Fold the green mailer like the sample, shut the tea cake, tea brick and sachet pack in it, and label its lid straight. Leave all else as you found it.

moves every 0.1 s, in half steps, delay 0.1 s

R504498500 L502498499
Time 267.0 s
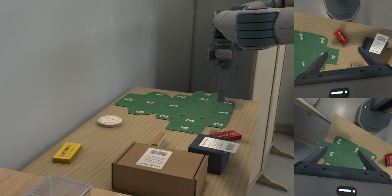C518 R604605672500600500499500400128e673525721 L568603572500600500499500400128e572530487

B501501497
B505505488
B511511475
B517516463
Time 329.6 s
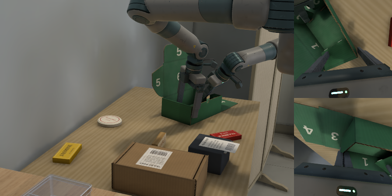C518 R566640668454580538439503421003e670569680 L546634617492599515538517409120e500523554

L472526482491546508500e504494507
L469520489490548507491e505488508
L467514497489548505500
L469508503489546505489
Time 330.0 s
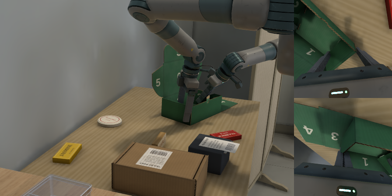C518 R566640668454580538439502421003e670569680 L541638615491599512511513401108e501522555

L471506507487546506500e500510500
L473504510487546506488e501520502
L476504511485546507500e508516509
L478502514484546505486e514504522
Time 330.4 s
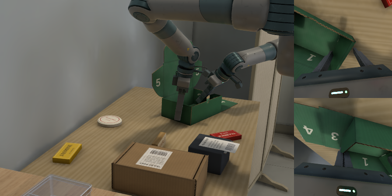C518 R566640668454580538439502421003e671570681 L537639616491599508483506402085e501522556

L480502517484546505500e521498529
L483502518483546504487
L483500518482544502500
L485502514481544500490
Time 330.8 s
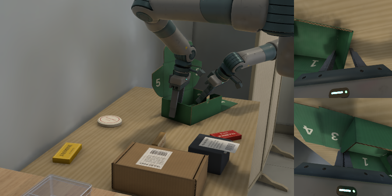C518 R566640667454580537440502420003e671570681 L533639620489599501458497409059e504522559

L485504514480544499500
L486504511481542500489
L485504503486528500500
R503510501503500493523 L486504493496514498490
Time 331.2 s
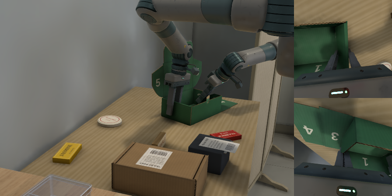C518 R566640667454580537440502420003e671570681 L531640622489599492435487425038e508524565

L491504494510506489462
L497506495518502484500
R499498498502500496500 L501506497515500486500
R502498499
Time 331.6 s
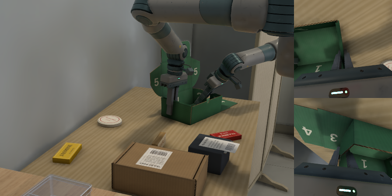C518 R566642668456581538440504420026e670571681 L530640622497600501433499426009e504524559

hold
hold
hold
hold
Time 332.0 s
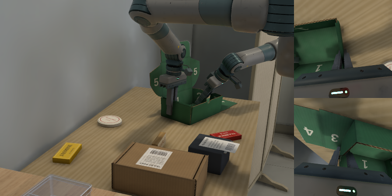C518 R566642668456581538440505420026e669570681 L530640622498600502433500426009e502525557

hold
hold
R499500498
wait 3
R506458491
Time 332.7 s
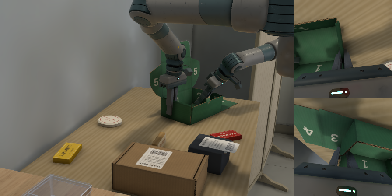C518 R566642668456581538440505420026e669570681 L530640622498600502433500426009e502525557

R514416484
R519384478e501446523
R520378468
R512400442501502502500
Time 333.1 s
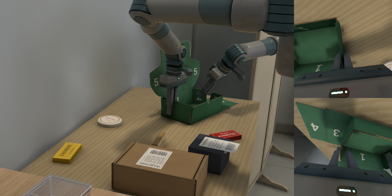C518 R568629666456581538440505420026e670566683 L530640622498600502433500426009e502524557

R506428413500506504474
R498458387503508508500
R493476376501508509500
R492486370502510511500
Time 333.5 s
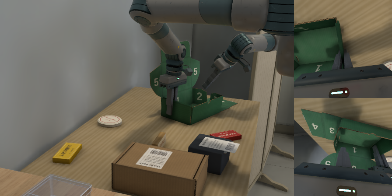C518 R569617649454579540437503422000e659568681 L530640622498600502433500426009e502524557

R486490371502510511500e374548453
R469494375e348516453
R447496384500504504500e329480456
R427500395501502502500e322456453
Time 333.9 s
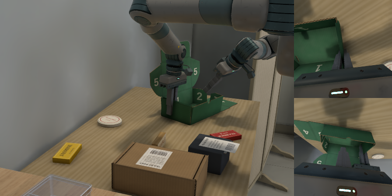C518 R566616630452577542434500425000e643574675 L530640622498600502433500426009e502524557

R416504404e326438448
R406506411e334424443
R407510419e349414440
R433520444e392428455
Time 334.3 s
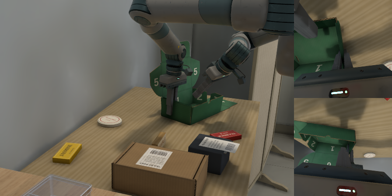C518 R552617614452576544433500426000e614565666 L530640622498600502433500426009e502524557

R464532471e436444475 L502506496
R491538489e467460490 L502510496
R501538497e478466495 L503516498
R502534499e483474496 L503520498
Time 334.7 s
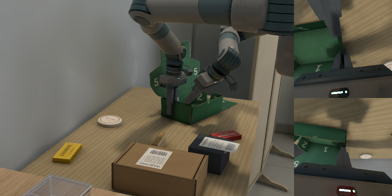C518 R545622609452576544433500426000e598553660 L530640622498600502433500426009e502524557

R502536499e488484496 L503526498
R502538499e496498498
Re502506499
hold
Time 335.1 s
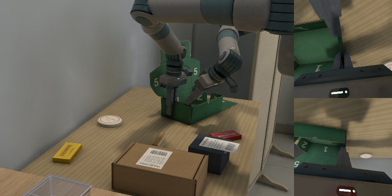C518 R545622609451574545433500426000e595550659 L530640622498600502433500426009e503525557

hold
hold
R501510497494500494500e491476501 L502510496
R505484497e482446502 L502500496
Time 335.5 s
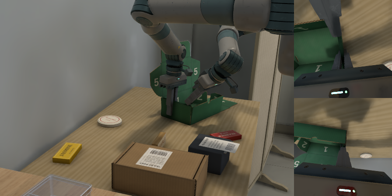C518 R545622609451574545433500426000e594549658 L530640622498600502433500426009e503525557

R529460500e479412509 L502496496
R559438507e496416519 L501496494
R585440536 L494496483
R593462566497500499500 L483496470
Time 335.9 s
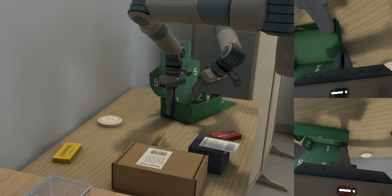C518 R552615611452576543433500426000e593536661 L529640621498600502433500426009e502524556

R578482588491500497500 L472498464
R560494590481498493500e643462607 L466498462
R538498580471496488500e662452607 L465500461
R524500570461494484500e671446594 L464498459
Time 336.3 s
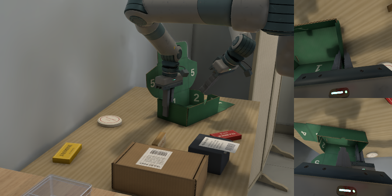C518 R562613624454580538433497426000e607531673 L525640616498600502433500426009e499524552

R514500562456492483500 L466498458
R511500562454492484500 L466498458
R515500571458492487500 L466498458
R524500585462494489500 L465498461502500499500e476510451
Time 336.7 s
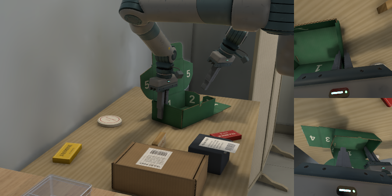C518 R565614635462591516435486425000e634522687 L519640610498600502433500426009e495522545

R538504599468494492500 L476498470506500494500e474520441
R552508609474494493500 L486500483512500490500e473530436
R561512616477496494500 L493498490518498484500
R564516618480496494500e611502502 L495500492521500481500
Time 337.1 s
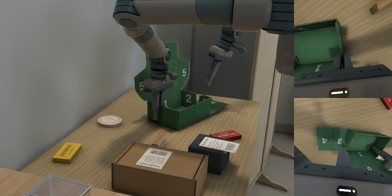C518 R573615655467594496437475427000e663514693 L515640605503600506433507426009e490525533

R563514619480496494500e602516499 L497496495521500481500
R564516618481496493500e588526496 L498498494520500483500
R562534610481494493500e557536496 L500500496515500486500
R556554597481494493500e529540498 L498498497511500491500
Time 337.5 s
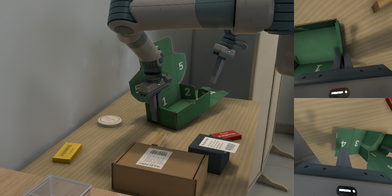C518 R582618673470594485437469428000e676516692 L514640604512598516434520427009e487528525

R540586569e500546500
R521610536
R491608494
R464588459
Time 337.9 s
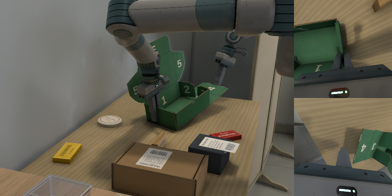C518 R588633684473594477438465430000e680524692 L514640604514597519435524428009e486530521

R442550433
R433518422 L502498496500500500500
R436494427e423498500 L503498498497500502500
R445484438500500500528 L504498500493500507500
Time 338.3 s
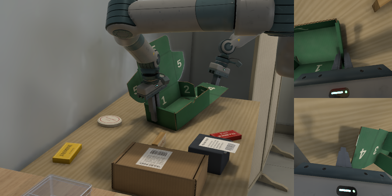C518 R579641674473594478438466429000e669529692 L514640604514597519435523428009e486530521

R456478450502500499500 L507498503488500510500
R464476459503500498540 L504498502485500514500
R467472464505500497528 L505498504484500515500
R469468463504500495531 L504500502482500516500
